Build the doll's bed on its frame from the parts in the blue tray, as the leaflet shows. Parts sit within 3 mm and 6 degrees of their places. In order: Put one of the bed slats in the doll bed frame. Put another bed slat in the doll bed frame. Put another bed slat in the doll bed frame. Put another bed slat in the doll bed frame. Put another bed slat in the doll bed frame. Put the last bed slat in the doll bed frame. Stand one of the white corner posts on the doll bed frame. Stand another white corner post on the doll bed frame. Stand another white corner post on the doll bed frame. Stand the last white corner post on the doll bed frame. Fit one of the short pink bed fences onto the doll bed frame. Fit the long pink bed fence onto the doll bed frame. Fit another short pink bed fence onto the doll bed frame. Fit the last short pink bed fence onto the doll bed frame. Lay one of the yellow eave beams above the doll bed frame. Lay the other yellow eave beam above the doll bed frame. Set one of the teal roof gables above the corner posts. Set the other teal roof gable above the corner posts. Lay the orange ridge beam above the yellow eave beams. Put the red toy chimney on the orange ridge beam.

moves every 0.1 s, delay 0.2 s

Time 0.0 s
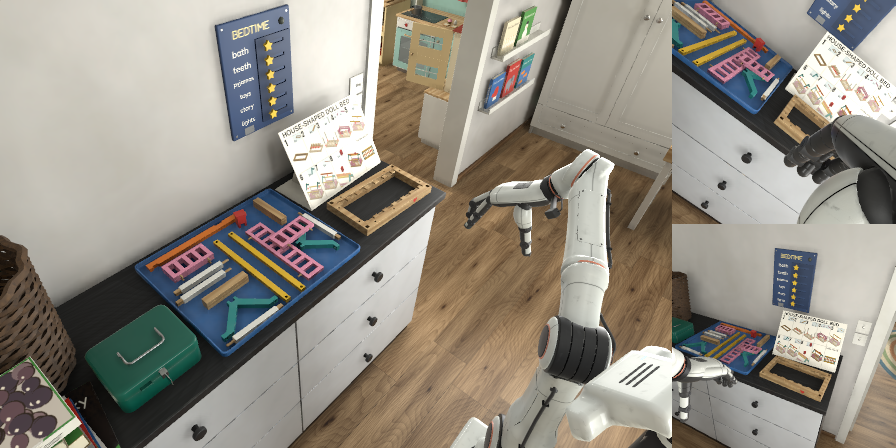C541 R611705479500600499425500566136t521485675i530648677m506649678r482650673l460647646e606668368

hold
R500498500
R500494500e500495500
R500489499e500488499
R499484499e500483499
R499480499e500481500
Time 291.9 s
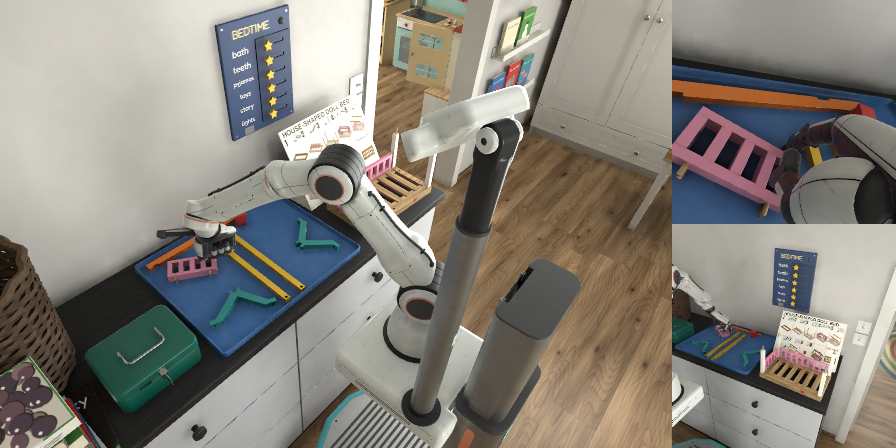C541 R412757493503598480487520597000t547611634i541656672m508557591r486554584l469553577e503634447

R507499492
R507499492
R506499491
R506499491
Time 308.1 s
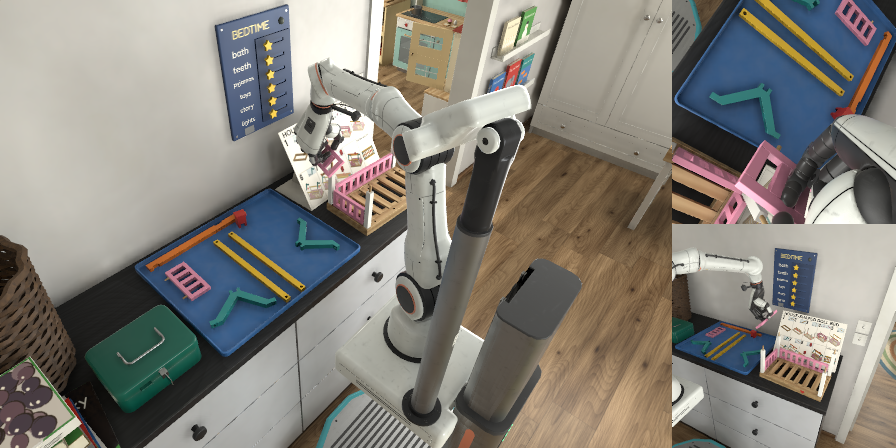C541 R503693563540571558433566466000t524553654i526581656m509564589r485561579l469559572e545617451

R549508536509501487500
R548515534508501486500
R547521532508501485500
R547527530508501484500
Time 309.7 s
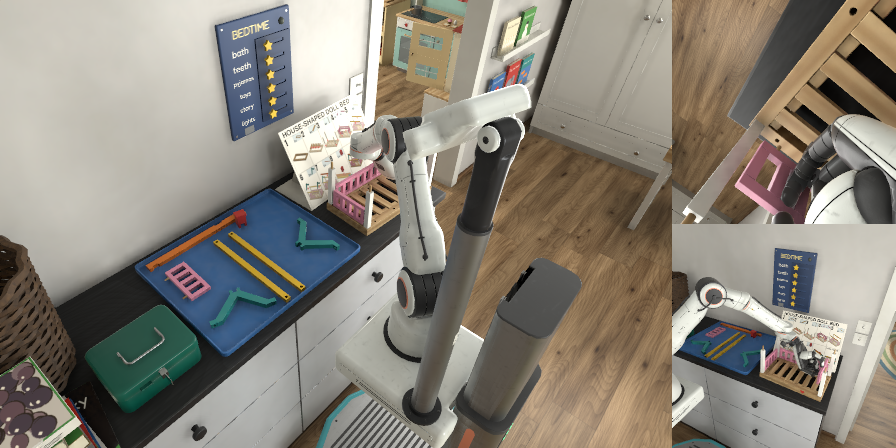C541 R575733616571502571500600496000t524553654i526581656m509564589r485561579l469559572e543639491

hold
hold
hold
hold
hold
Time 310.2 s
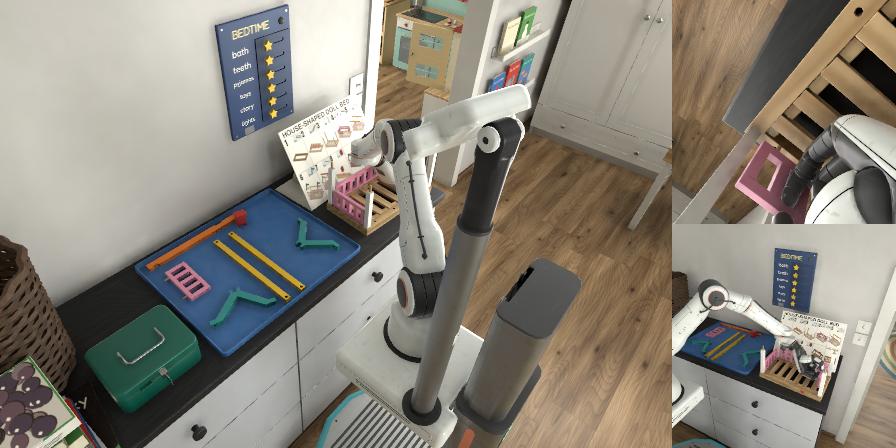C541 R575737616570502571501600496000t524553654i526581656m509564589r485561579l469559572e543642493

R499499498
hold
Rt502507497i502492496
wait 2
R503502501500500501500
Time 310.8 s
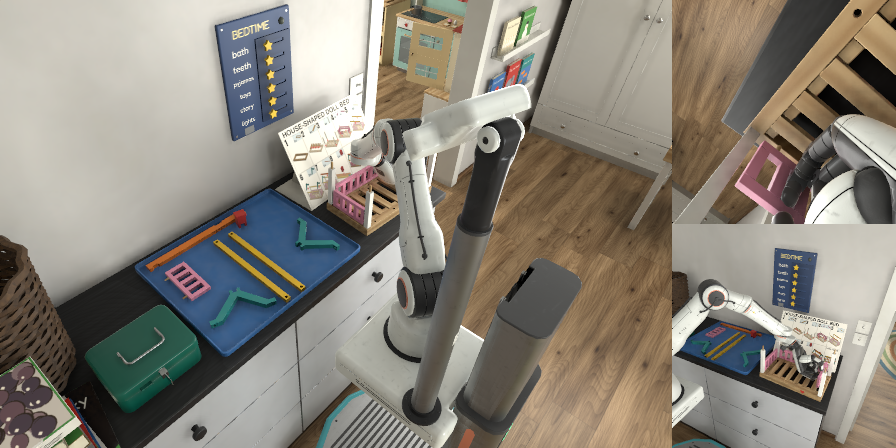C541 R575737615570502571501600496000t524553654i526581656m509564589r485561579l469559572e543642493

R506504503499501501500
R508504505
R508501506500500501500
R508499506
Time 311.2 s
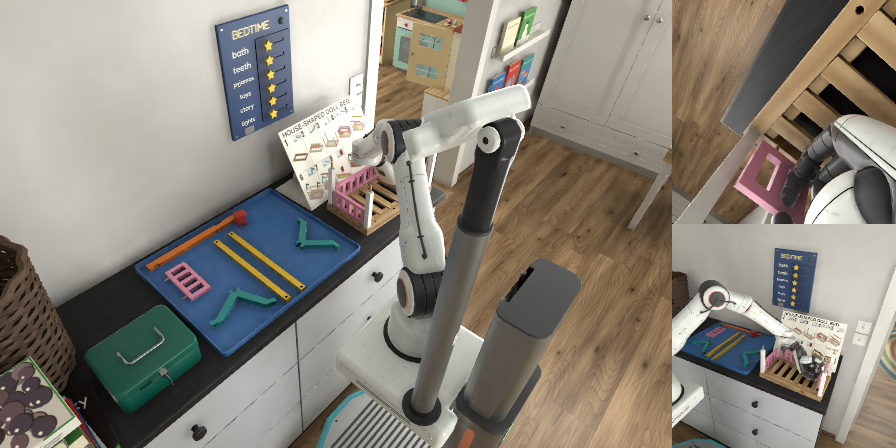C541 R576738616570503571500600496000t525553654i527581656m509564589r485561579l469559572e543642494

R507498505
hold
R501499500
hold
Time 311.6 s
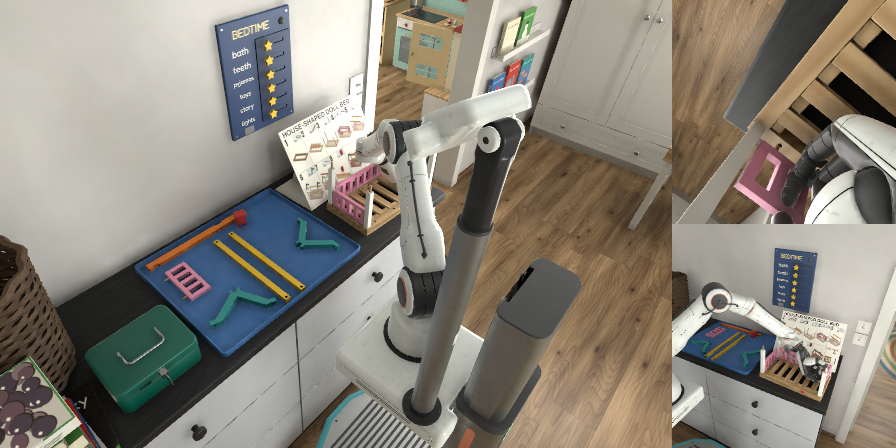C541 R579739619570504571499600495000t525553654i527581656m509564589r485561579l469559572e545644496

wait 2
R499499499
R498500499
hold
R500500499
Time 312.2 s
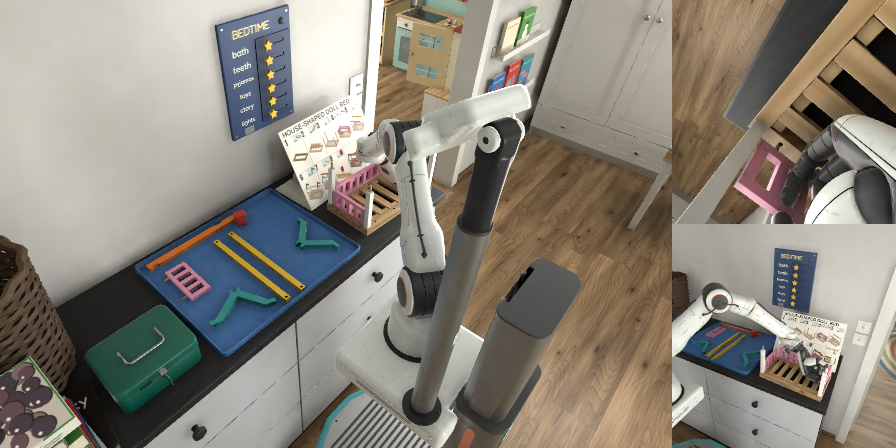C541 R579739620570504571499600495000t525553654i527581656m509564589r485561579l469559572e545644496

R500500499
R500501498
R500500498
R500500499
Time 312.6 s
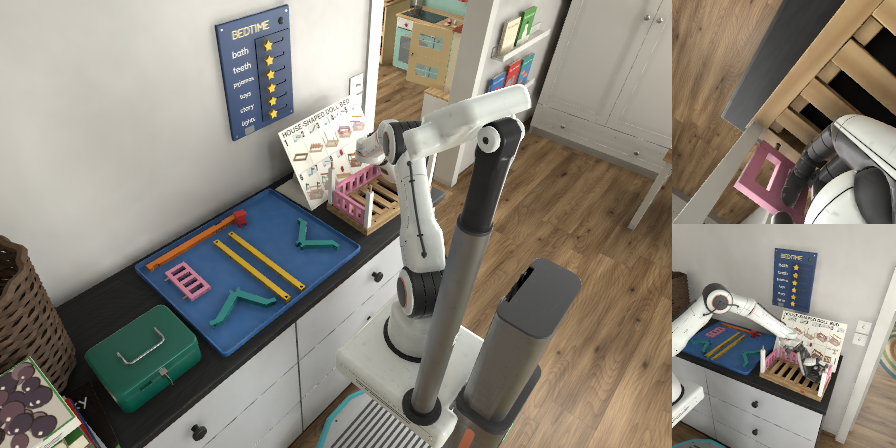C541 R579740620570504571499600495000t525553654i527581656m509564589r485561579l469559572e545645497

R500500499
R500501498
hold
hold
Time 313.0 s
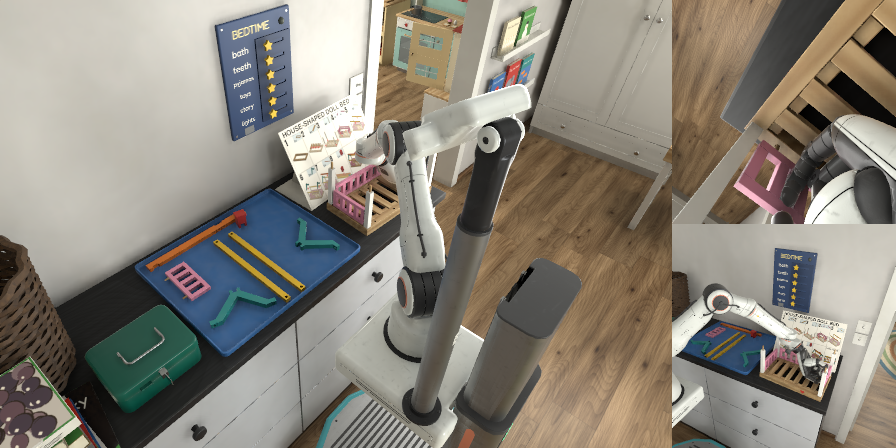C541 R579741620570504571499600496000t525553654i527581656m509564589r485561579l469559572e545645497

hold
R501499499498500502500
R501500499496500504500
R501500498495501505500
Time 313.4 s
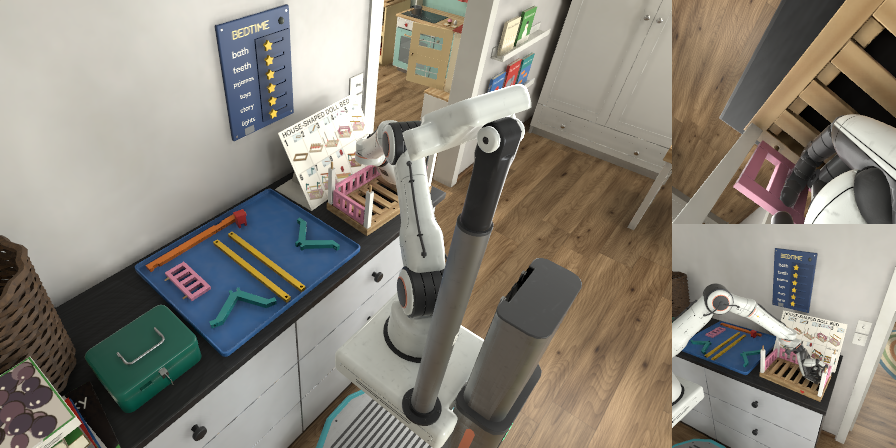C541 R579741620570504571499600496000t525553654i527581656m509564589r485561579l469559572e545645497

R500501498495501505500
R500500499495500505500
R500500498495500505500
R500500498495500505500
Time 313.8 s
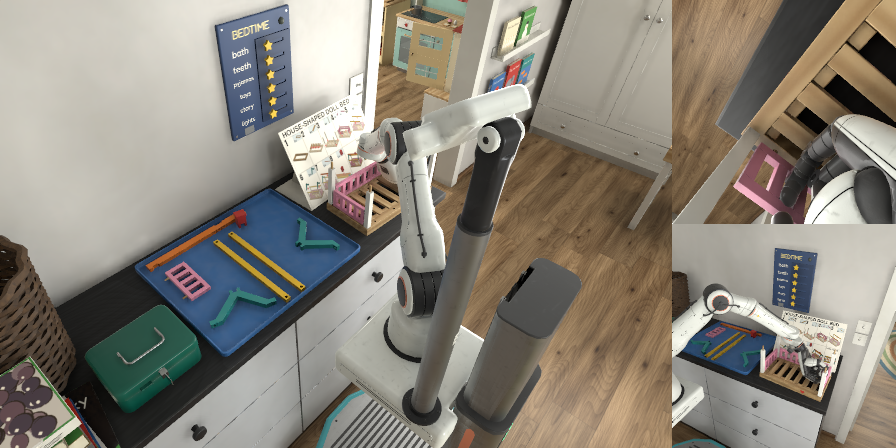C541 R579742620570513570493599489000t525553654i526581657m509564589r485561579l469559572e546645497

R500500498495500505500
R500500498
hold
R500499498499500501500
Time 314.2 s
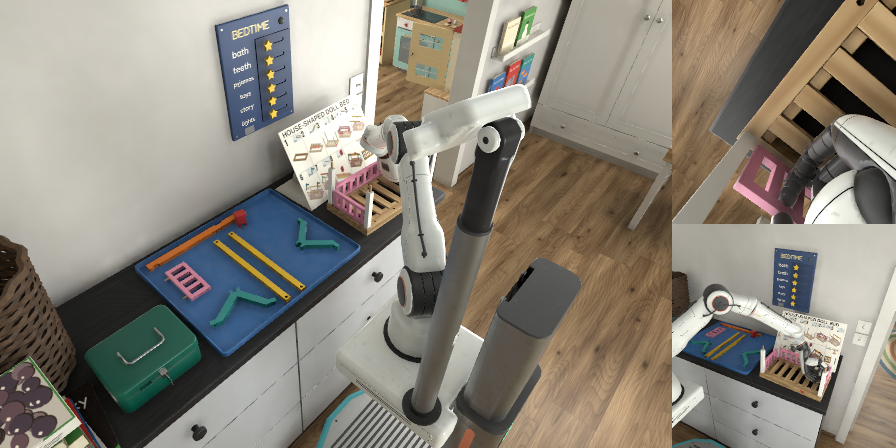C541 R579743620569523569486597482000t525552654i526582657m509564589r485561579l469559572e547645497

hold
hold
Rt501506497i501493496
Rt500502499i500498499
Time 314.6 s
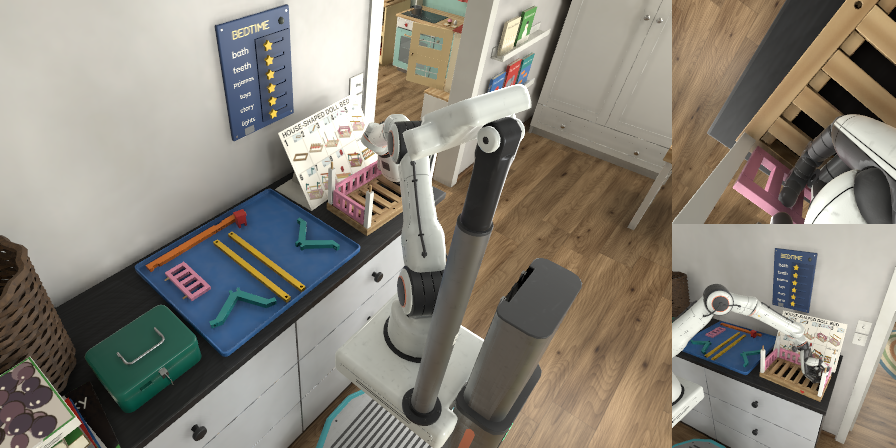C541 R579744620568525569484597481000t525552654i526582657m509564589r485561579l469559572e548645497

Rt500499500i500501500
Rt500499500
Rt500498500i500502500
R500498499t500497500i500503500
Rt500497500i500503500
Rm500499504r500499502l500499502
Rm500499505
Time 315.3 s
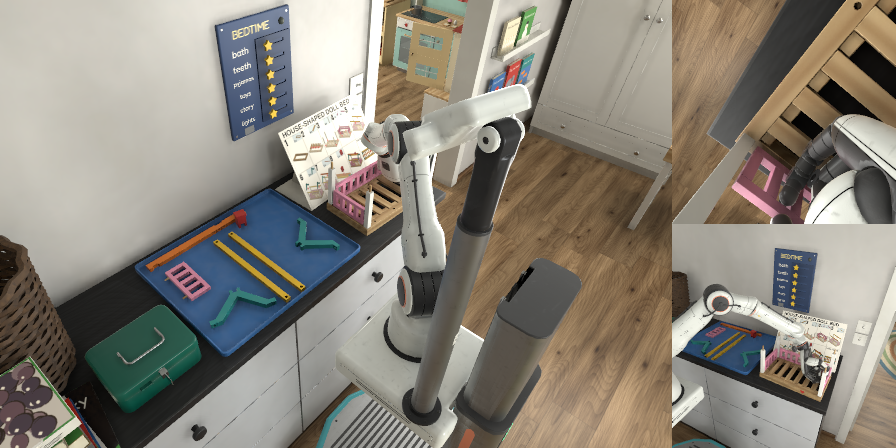C541 R579744620568525568484597480004t525550654i526584657m509564589r485561579l469559572e548645497

Rr501499502l500499502
Rr501499503l500500502
Rr500499502l501500502
R500498498l501499501
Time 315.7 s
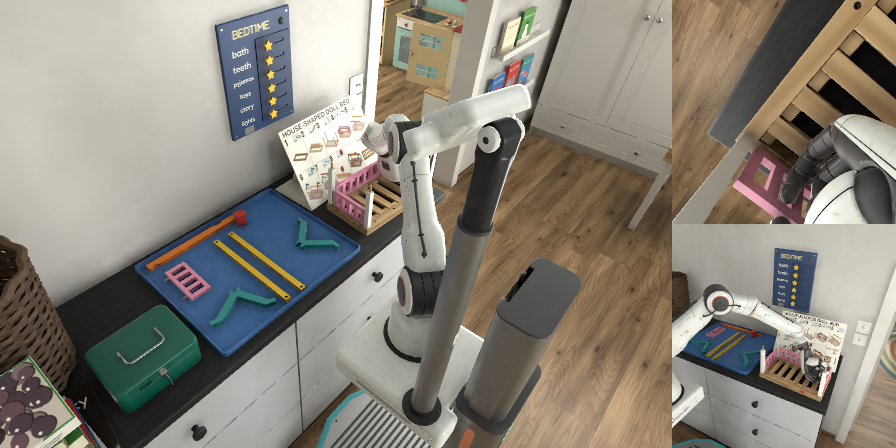C541 R579744620568525568484597480006t525548654i526586657m509563593r486560581l468558574e548645497

Rl501499501
R499498498
R497498496i499500499m500499506r500499503l501500502
R495498494m500499508r500499506
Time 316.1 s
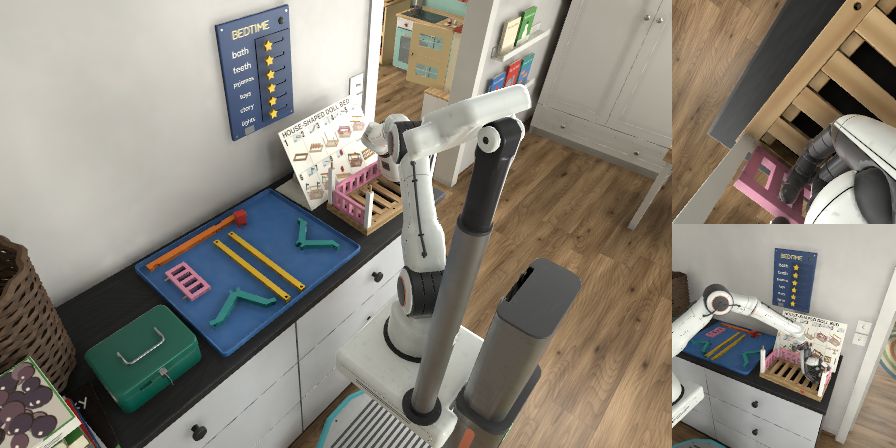C541 R579743620568525568484597480006t525547654i526586657m509563594r486559584l469557576e548645497

R493498492m499500508r500499506l500500502
R493499491m500499505r500499506l500499502
R495499493m500500503r500500503l500500502
Rm500500502r500500503l500500502
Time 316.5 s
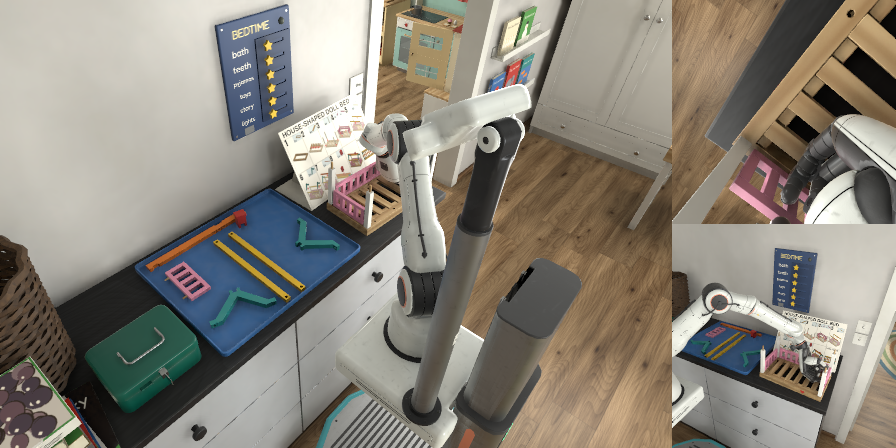C541 R577743618568525569484597480006t525547654i525586656m509562601r486557589l469557578e547644496

Rl501500502
Rm500500501l501500502
R499497498l500500502
R494488494l500500502
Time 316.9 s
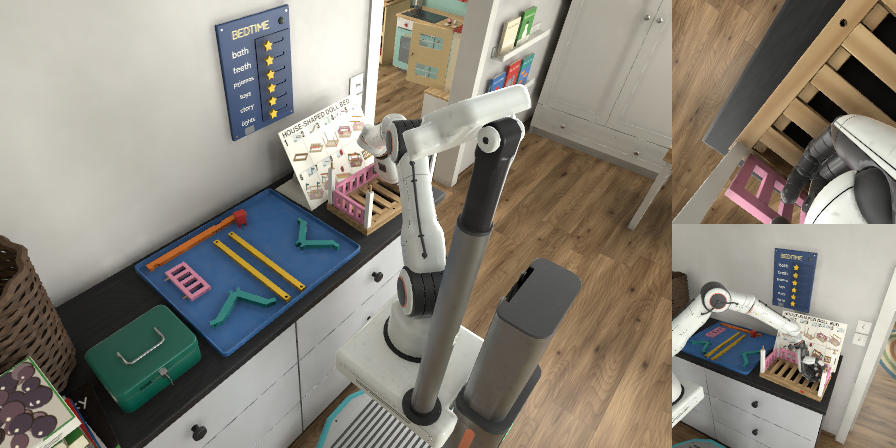C541 R576743617568525569484597480005t525547654i525587656m509561605r486557593l469557581e546643495

R487478488501501501500
R473472481500502504500l501499501
R462469476498503508500l501499501
R455466473496504513500
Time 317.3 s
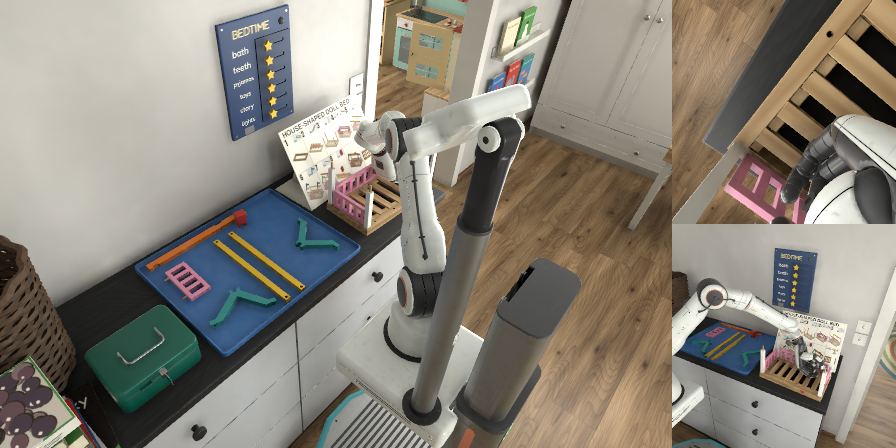C541 R571737613569525568483597481005t525547654i525587656m509561605r486557594l469557583e546640492

R454465473496505516500
R454464473497505517500t500502499i500498499m500500499r500500499
R454464472497503518500t499501500i500498500m500500501r499500500l500500501
R454467470496502518500t499502500i500498500m500501500r500500499l501500500
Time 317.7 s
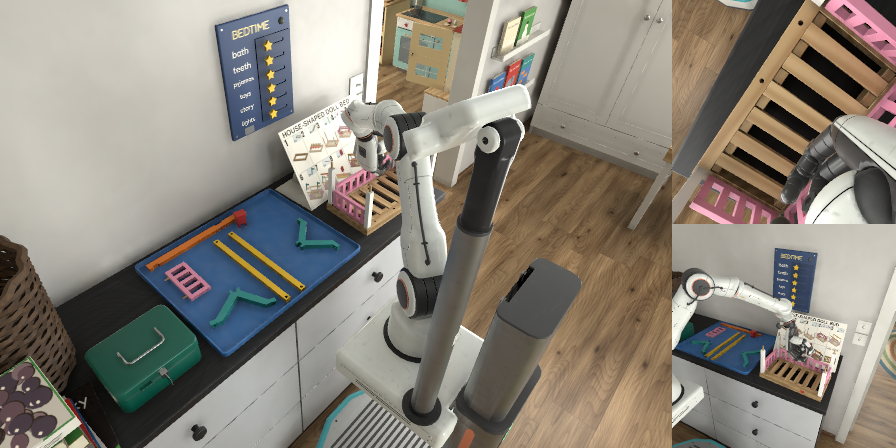C541 R552724602565542563464590478005t525548654i525587656m509561605r486557594l470556584e543631481

R453469469496501518500t500503499i500497499m500501497r500501497l500500497
R452474467496500517500t500499500i500500501m499500501r500500501l500500501
R452479465496499516500i500501501r500500501l500500501
R453488464495498514500t500498501r500500502
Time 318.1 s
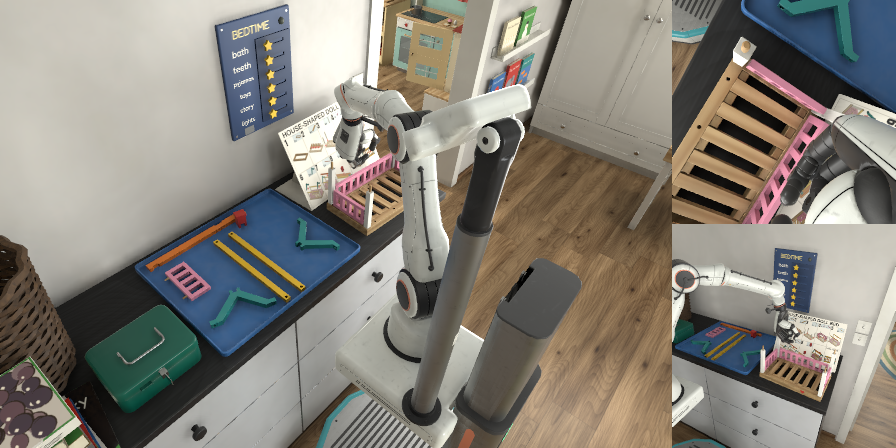C541 R531712589553560560441577475001t524550654i525584656m509562603r486557592l470556583e544624469

R452494464494498512500
R452503463492498510500
R451509462492497509500
R453514463492497507500
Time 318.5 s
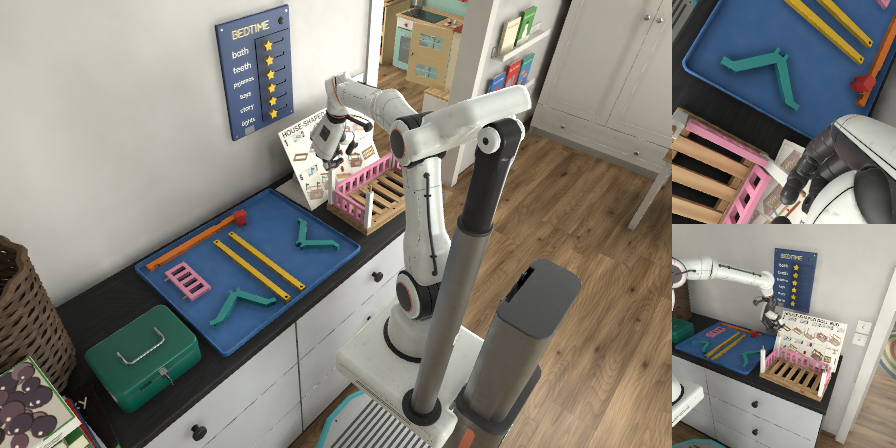C541 R509708573539573556429563468004t524548654i525585657m508561606r486557594l470556584e544620459

R452518462491497506500
R453522463491497505500
R453524464491497505500
R454522466491497504500
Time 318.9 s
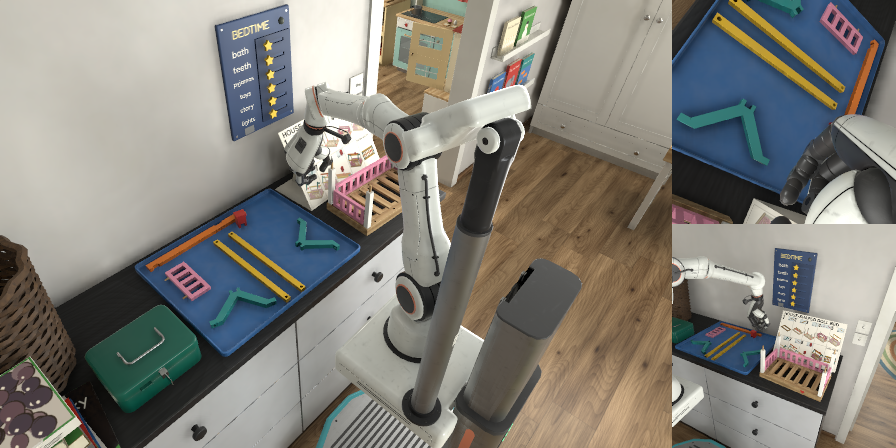C541 R487715556530582548425552458004t524548654i525585657m508561606r486557594l470556584e541620457

R453522466491496504500
R453522467491496504500
R453522467491497505500
R452520467491497505500
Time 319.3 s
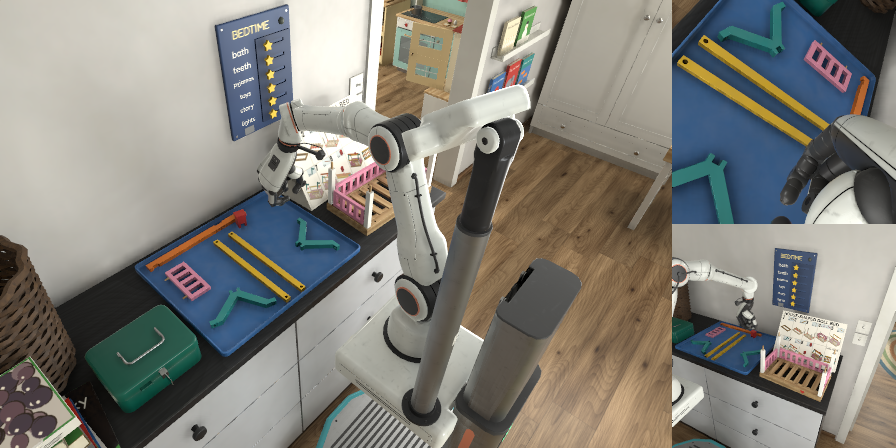C541 R467725541524589539426543449004t524548654i525585657m508561606r486557594l470556584e534622459

R451519466491496505500
R451518466491496506500
R452518465491497506500
R453517465491497506500
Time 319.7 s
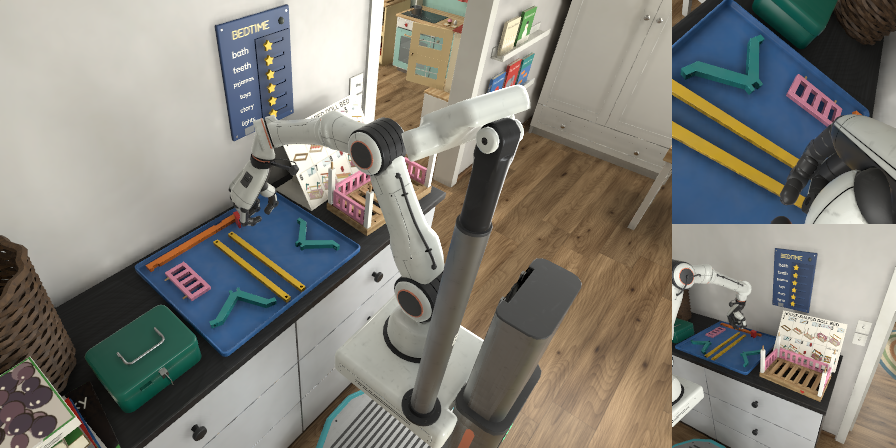C541 R445734526518594528426532440004t524548654i525585657m508561606r486557594l470556584e524627463

R452517465491497506500
R452518464491497506500
R454518464491497506500
R455518464491497507500
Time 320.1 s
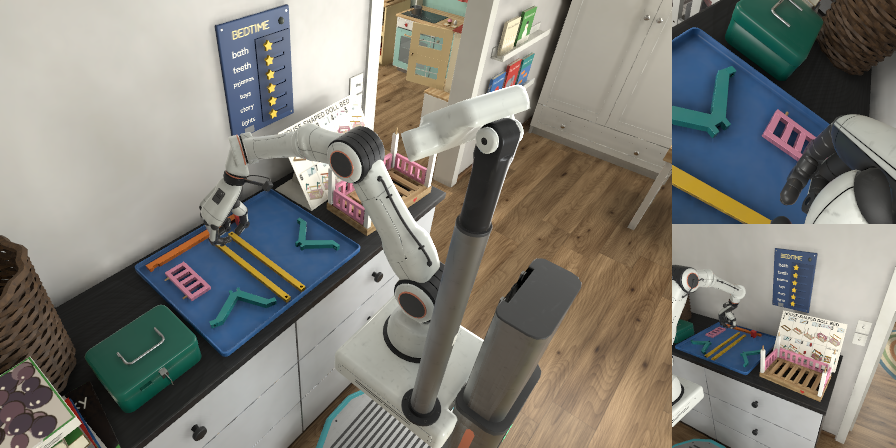C541 R424742510511598516427519434004t524548654i525585657m508561606r486557594l470556584e513634465

R459518467492497507500
R467521473493498505500
R477523481495499504500
R488522489497499504500
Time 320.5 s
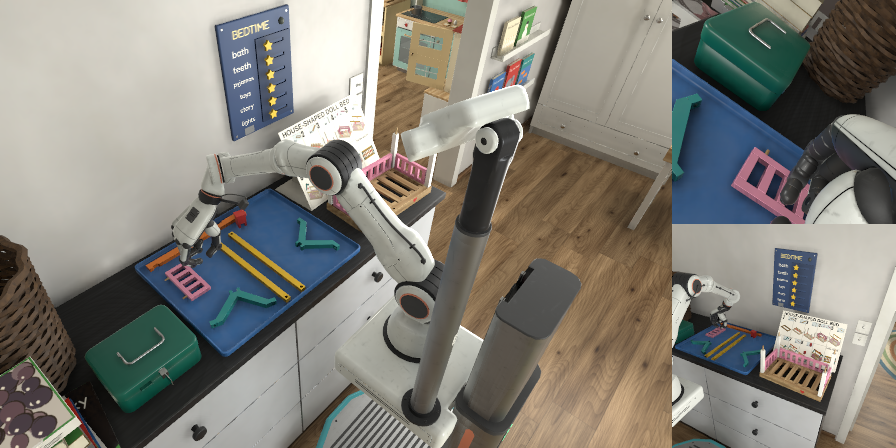C541 R404750494504600504430506429004t524548654i525586657m508561606r486557594l470556584e502643467

R496518496
R501510500
hold
R501499501
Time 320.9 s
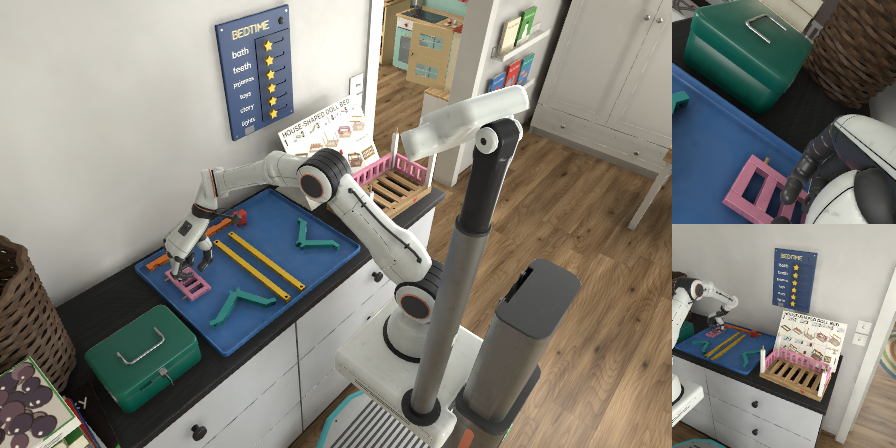C541 R399759490502600500431501428004t524548654i525585657m508561606r486557594l470556584e496649468

hold
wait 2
R502499501
hold
hold
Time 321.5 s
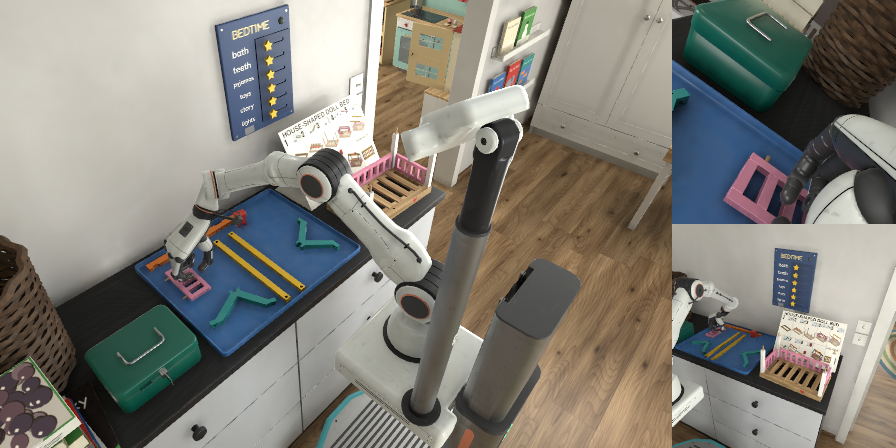C541 R399759490501600500430501428004t524548654i525585657m508561606r486557594l470556584e496650468

hold
R502506500
R502514501
R502517501499500501500
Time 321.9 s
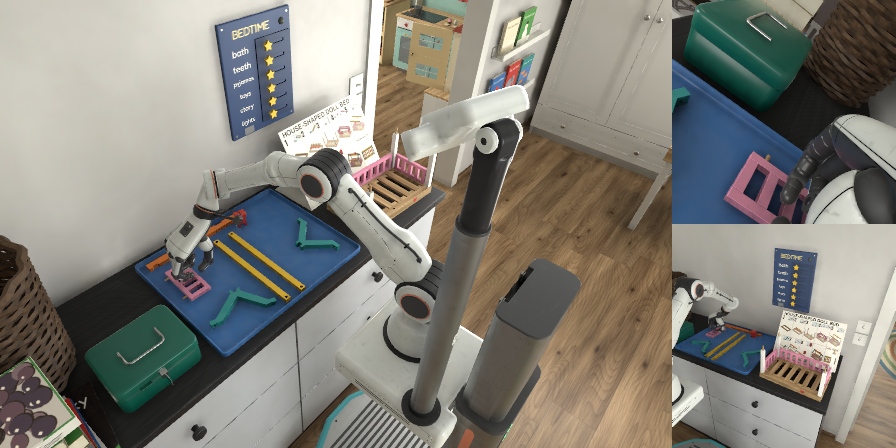C541 R399759490501600500430501428004t524548654i525585657m508561606r486557594l470556584e496650468

R501514500
R501508500
Ri500500499
hold
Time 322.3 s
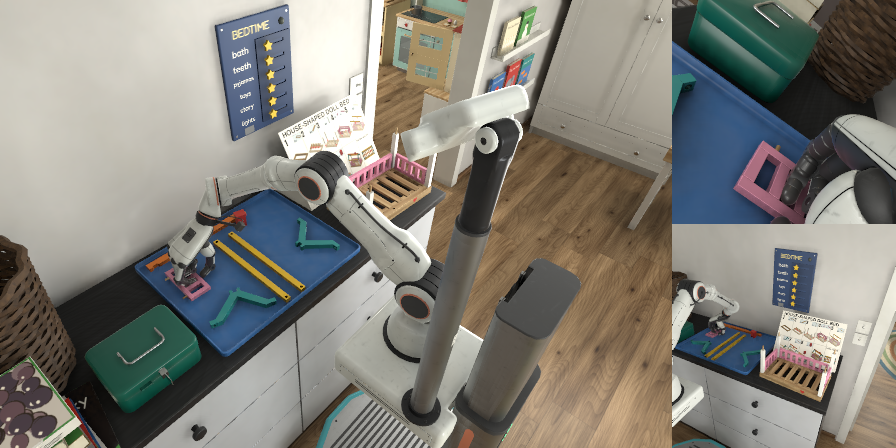C541 R399766490500600499430499428004t524548654i526585657m508561606r486557594l470556584e495652470

Ri499500500
Rt500503500i500498501
Rt500505500i500496501
Ri500495500
R502501500t500499500i500495500
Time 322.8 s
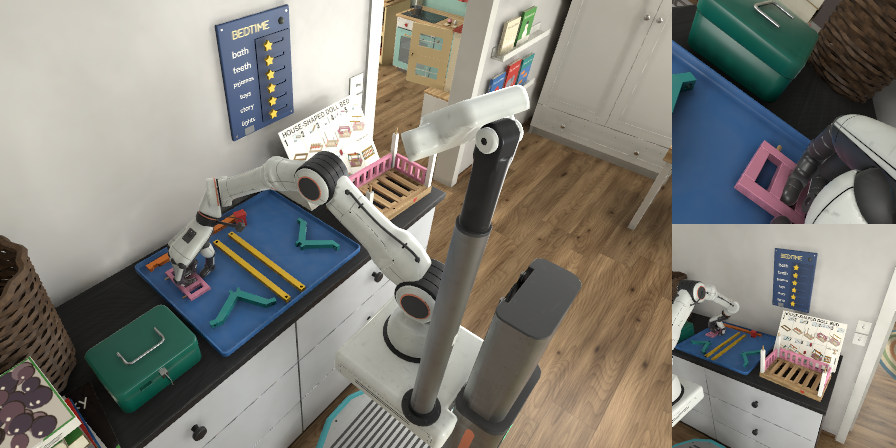C541 R399766490499600499431499428002t524550655i526585657m508561606r486557594l470556584e495653470

Ri501495500
Rt500502499i500498499m500501499r500500499
Rt501507497i501496497m500500497r500500496l500500497
Rt501510496i501494496m501500495l501500496
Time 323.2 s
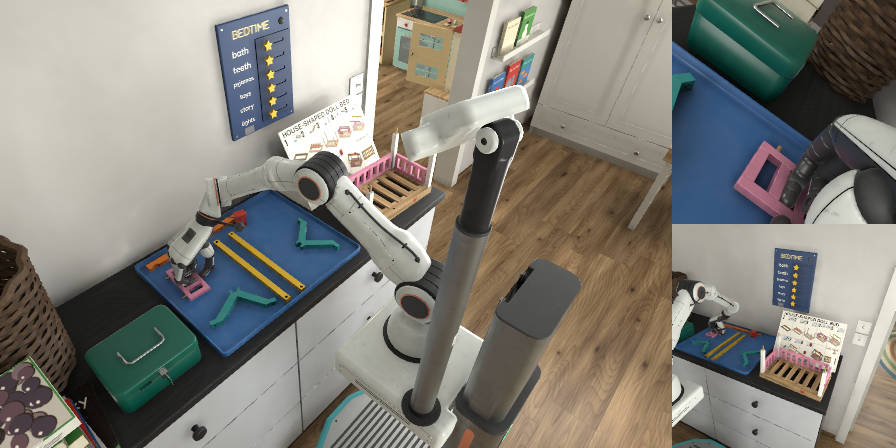C541 R399766490499600499430499428000t524549655i526581657m508561605r486557594l470556584e495653470

Rt501509496i501493497m500500495r500500496l501501496
Ri501493497m500500495r500500496l501501496
Rm500500496r500500496
Rm500500496r500501496l500501497
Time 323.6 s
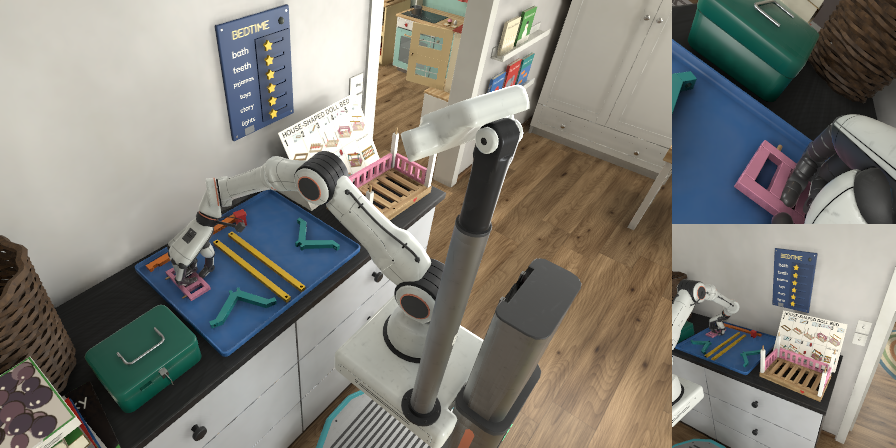C541 R399766491500600499431499428000t524552654i526580656m509562600r486557589l470556580e495653470

Rm500500496r500501496l500501497
R501498499m500500496r500501496l500501497
R501492499m500500496r499501496l500501497
R501484500
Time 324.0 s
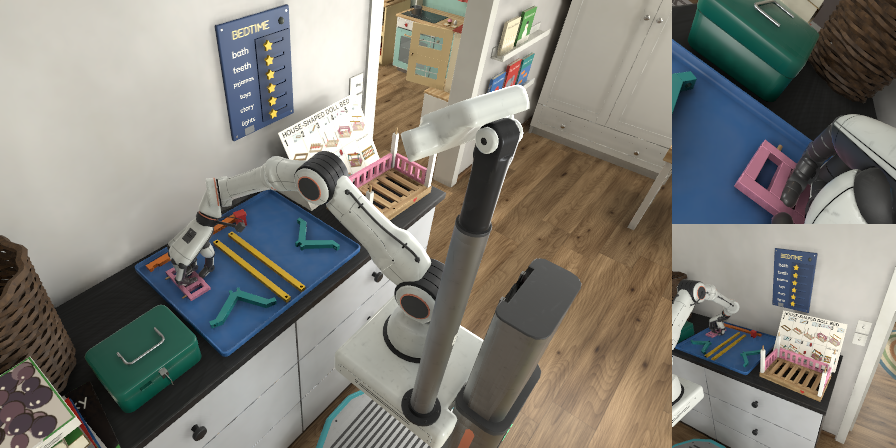C541 R399766491500600499431499428000t524552654i526580656m509562594r486558584l470558576e495653470

R501478500m500501497r499502498l500501498
R501477500
R502481500m500502498r500502499
R501486500
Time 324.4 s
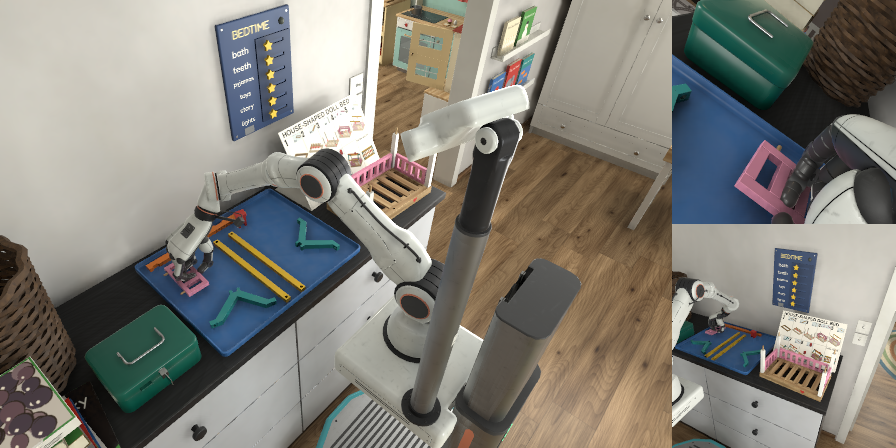C541 R399760490500600500430499428000t525552654i526581656m509562590r486559580l469559573e496650469

R501493500
R501497500
hold
hold
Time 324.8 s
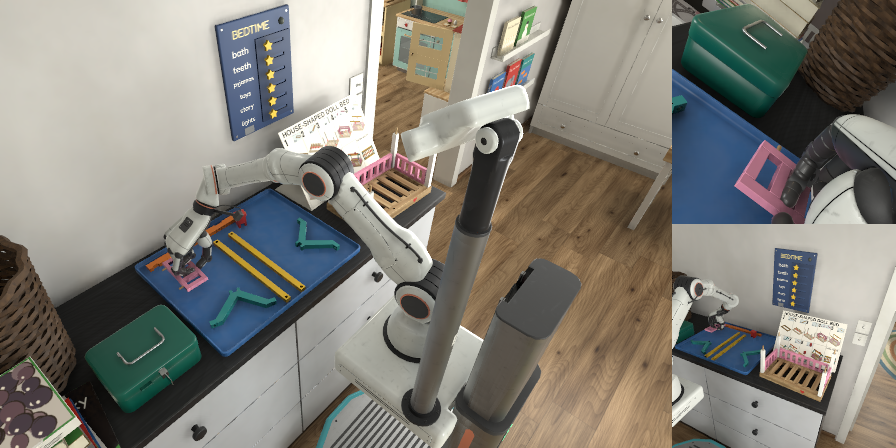C541 R399755490500600500430499428000t525552654i526581656m509564589r486560580l469559572e497648468

R508489504498502499500
R517480510494506498500
R529476519489512498500
R539479524484518497500
R544481526481521497500
